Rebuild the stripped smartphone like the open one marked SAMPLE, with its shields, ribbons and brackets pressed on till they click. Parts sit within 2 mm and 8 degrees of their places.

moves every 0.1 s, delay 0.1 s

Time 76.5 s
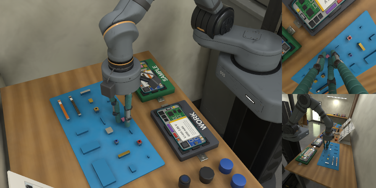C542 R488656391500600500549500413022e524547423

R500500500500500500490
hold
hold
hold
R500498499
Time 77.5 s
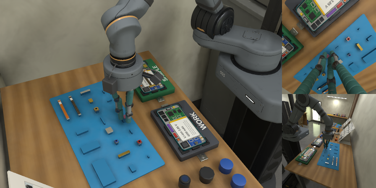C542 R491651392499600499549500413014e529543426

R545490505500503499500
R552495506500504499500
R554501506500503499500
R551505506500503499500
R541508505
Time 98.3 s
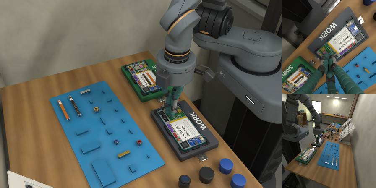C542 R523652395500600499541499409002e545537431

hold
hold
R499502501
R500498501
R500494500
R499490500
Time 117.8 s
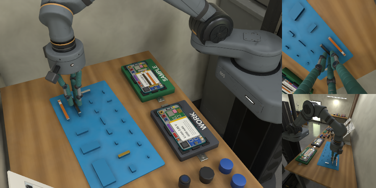C542 R450652408499600499413499451015e503557427

R527486491
R537490487500501499500
R545495484500502499500
R551498482500502499500
R557499480500502499500
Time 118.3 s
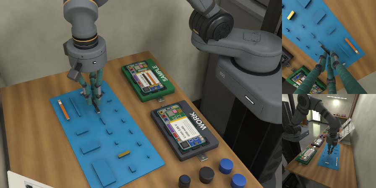C542 R470647401499600499412498453015e518547427

R561500478500502499500
R564500477500502499500
R565500478500502499500
R566500477
R563500478500502498500
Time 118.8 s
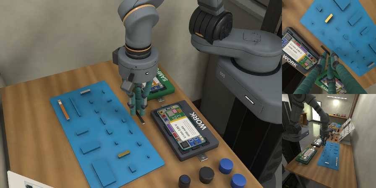C542 R505647390498600499410498456015e538538426

R558501479
R549503482500501499500
R538505486500501499500
R526507491500501498500
R515509494
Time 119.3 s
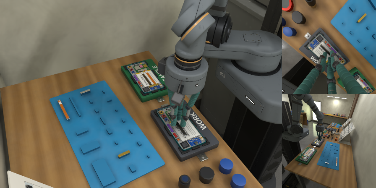C542 R529649382499600499409498458015e547536424

R507507497
hold
hold
hold
R500502500
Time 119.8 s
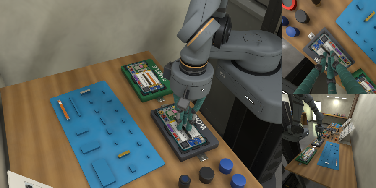C542 R531651381500600499409499458015e546536422

R500504500
hold
R500501500
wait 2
R500500499500500500504
hold
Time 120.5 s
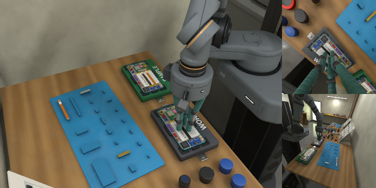C542 R531652381500600499409499458015e546536421

R500499500
R500497501
R498496503
R496498507
R493500513
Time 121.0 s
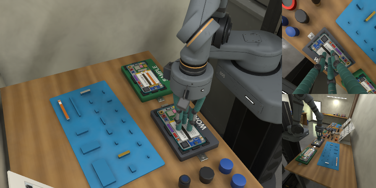C542 R530651382500600499409499458019e546536423

R490500519
R489500520
R491501517e498502513
R495501510
hold
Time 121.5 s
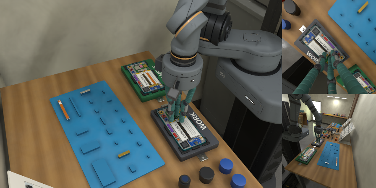C542 R525651391500600499409499458019e546536429

R500500500
hold
R500500500501500500481
hold
R500500500500500500500
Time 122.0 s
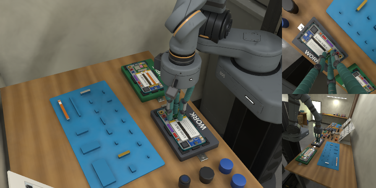C542 R525651391500600499409500458017e546536429

hold
hold
hold
R500501500
R500503500
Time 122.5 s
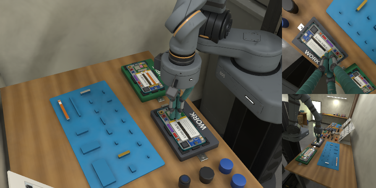C542 R525651391500600499409499458002e546536429

R500504500
R500504500
R500504500
R500506500
R500506499
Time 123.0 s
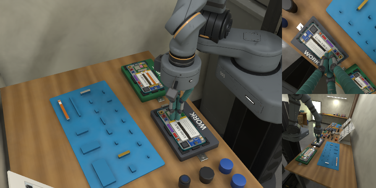C542 R525652392500600499409499458002e545536428

hold
hold
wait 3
R500502499
R500497499
R500493500
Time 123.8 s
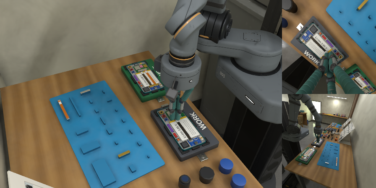C542 R525652391500600499409500458002e545536429

R499491500
R494492501
R487493502500500500521
R477495504500499500500
R468498506
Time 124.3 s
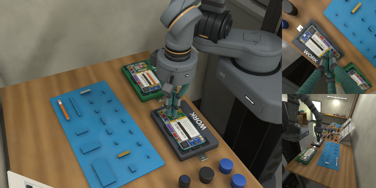C542 R520648392500600499409499458010e545536431

R457500507500499500500e480508498
R451500508500499500500
R445500509500498501500
R440500509500498501500
R436501510500498501500
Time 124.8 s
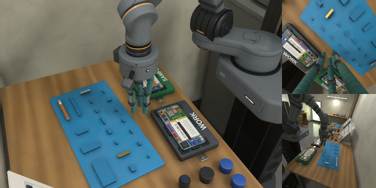C542 R492648396501600499411500455023e530541428

R433500511500498501500
R432500511500498502500
R431500511500498502500
R436501510500498502500
R444502509
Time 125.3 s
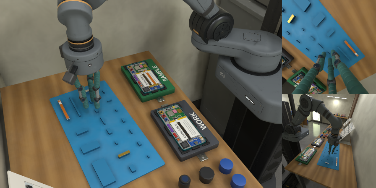C542 R460648402501600499412500452023e512551425

R455506507500499502500
R465510504
R478513501500499501500
R489515500
R496512500
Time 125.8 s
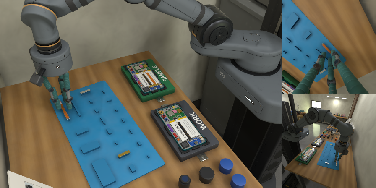C542 R440653404501600499413500451023e495566422

R499508500
hold
R500501499
hold
hold
R500500500500500500490
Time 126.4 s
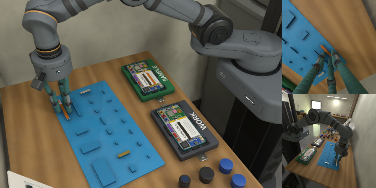C542 R440656404500600499413499451023e495567422

hold
hold
hold
hold
R500496500
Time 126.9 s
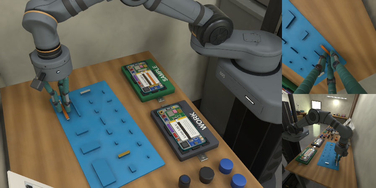C542 R440656404500600499413499451015e495567422

R501492500500500500497
R505487499
R511485497
R521485495
R530488493501501500500
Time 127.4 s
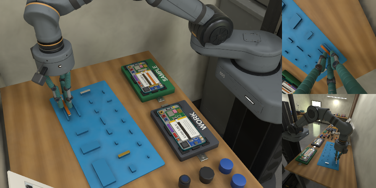C542 R445649403499600499413499451015e500561423

R539492490e529477504
R547496488500502499500
R554498488
R558500486500502499500
R561500485
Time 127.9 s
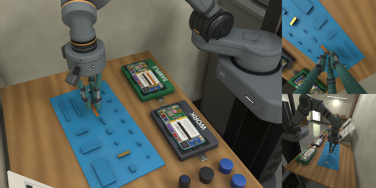C542 R471647397499600500412499453015e518548425

R563500485500502499500
R567500484
R570500483500502498500
R568500484500502498500
R565501484
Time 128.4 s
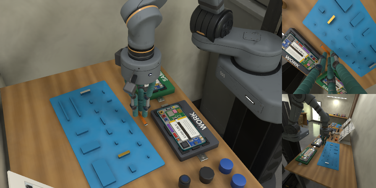C542 R507647389498600499410498456015e539538427

R558501486500501498500
R551501487500502498500
R541504489
R530507492
R518508495500500499500
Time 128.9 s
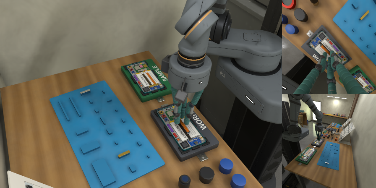C542 R532649384499600499409499458015e548536426

R509508497
R504505499
hold
hold
hold
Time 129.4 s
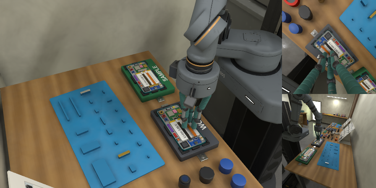C542 R535651383500600499409499458015e548536424

R500502500
R500503500
R500502500
hold
hold
R499500500500500500504
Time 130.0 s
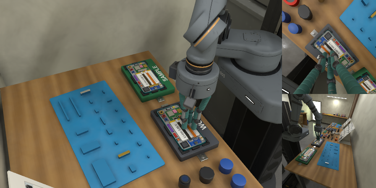C542 R535652383500600499409499458015e547536424

hold
R500499500
R500497500
R499496502
R496498507
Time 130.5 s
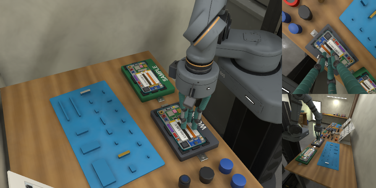C542 R534651383500600499409499458019e548536425

R493500514
R490501520
R489500521
R491500516
R495500510
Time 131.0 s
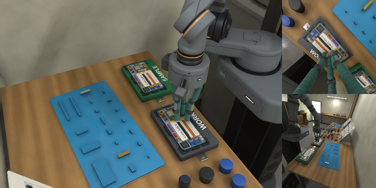C542 R529651392500600498409499458019e548535431

R498501504e500503504
hold
hold
R500500500500500500481
R500500500
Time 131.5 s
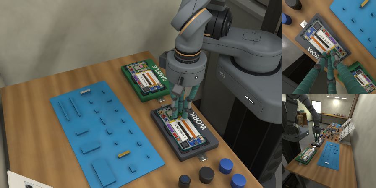C542 R529651393500600499409499458019e548536432

hold
hold
hold
hold
R500501500
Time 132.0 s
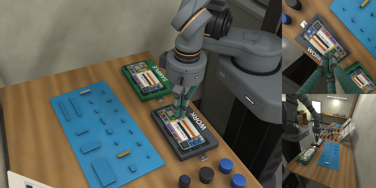C542 R529651393500600499409499458002e548536432

R500504500
R500505500
R500505500
R500504500
R500506500
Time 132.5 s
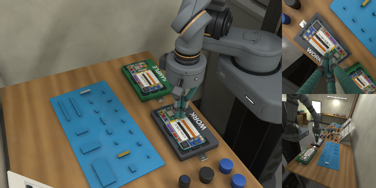C542 R529652393500600499409499458002e547536431

R500507500
hold
hold
hold
R499502500
R500497500
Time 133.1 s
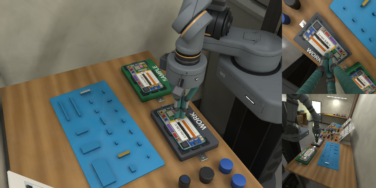C542 R529652393500600499409499458002e547536431

R500493500
R499491501
R494492503500496500500
R486493505500491500521
R475495510500485500500
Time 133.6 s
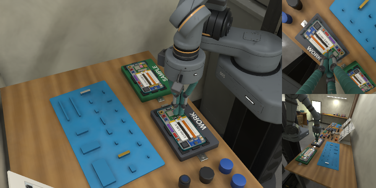C542 R526648394500600499412499452003e548536434

R465498516501478500500
R454500520500471501500
R447500523500466501500
R441500527500462501500
R437500528500460501500
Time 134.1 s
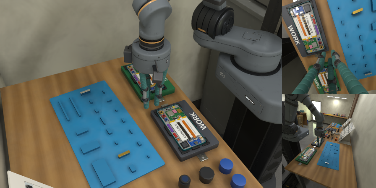C542 R500648405500600499450499413023e537539436

R434501529500458501500
R432501530500456501500e460520507
R434501529500458502500e460523508
R439501527500461502500
R449505522501467502500
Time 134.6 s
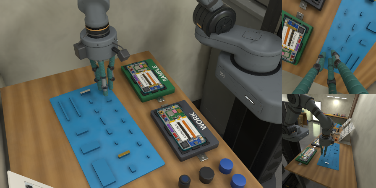C542 R465648420501600499524499403023e515550439

R460510517501474502500
R475513510500484502500
R487515505500491501500
R495512500
R498508498
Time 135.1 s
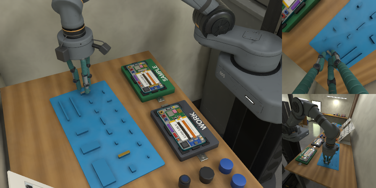C542 R453655426500600500549500413023e505558439

R500504499
hold
hold
hold
R500500499500500500489
hold
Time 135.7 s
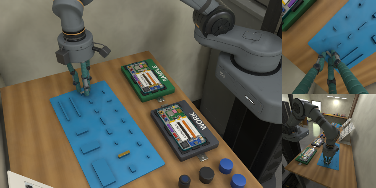C542 R453656425500600500549500413023e505558439

hold
hold
R500499500
R500496500
R501492500500500501496
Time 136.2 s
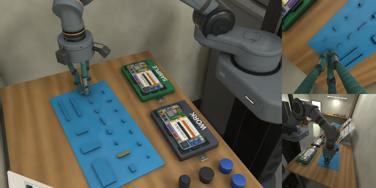C542 R453655425500600500549500413015e506558439

R506488498
R513485494
R525485489500501499500
R535488484
R545492480500502499500
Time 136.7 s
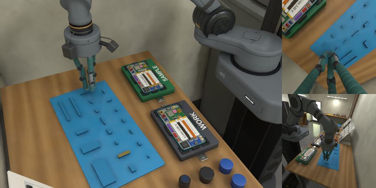C542 R463648421499600500549501413014e515550439

R552496476
R558499474500502499500
R561500473500502498500
R564500471500502498500
R565500470500502498500
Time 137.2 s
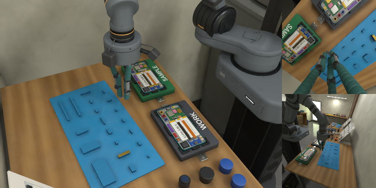C542 R494647407499600500545501411014e535540436

R564501470500503499500
R559501473
R549504478499502498500
R538507483e509501496
R524509488
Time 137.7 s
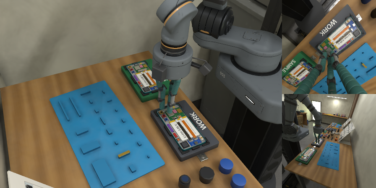C542 R523649395499600500542500409014e547537434

R513508493
hold
hold
R500500500
hold
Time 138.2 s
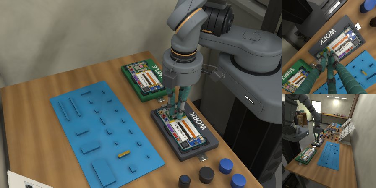C542 R527651393500600499542499409014e547537433

hold
R499501500
R499502500500501500500
R499503500
R500503500
hold
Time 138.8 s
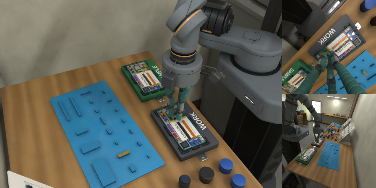C542 R526652393500600499541499409014e546538432

hold
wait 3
R500500500500500500510
R500500500500500500504
hold
hold
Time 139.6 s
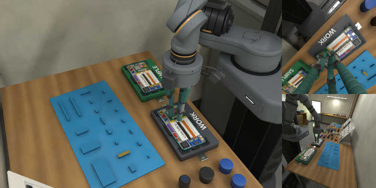C542 R527652393500600499541499409019e547538432

R500499500
R500497500
R500496499
R501498497501500500500
R501501496
R501501498
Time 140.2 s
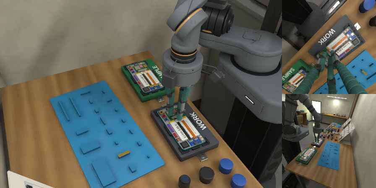C542 R527651392500600500541500409019e547537431

hold
hold
R500500500500500501481
hold
hold
